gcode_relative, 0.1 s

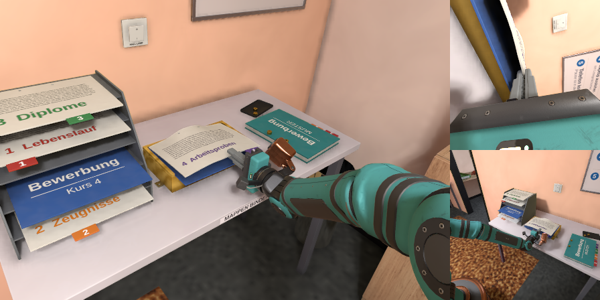R 799 -410 88, 100 -9 0, 0 0 100, 3. Base. Camera 270 199 641, 56 -61 -56, -70 -71 8

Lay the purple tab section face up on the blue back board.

G91 G1 X-1.3 Y-0.5 Z-0.8 A0.0 B0.0 C0.0 S0.0
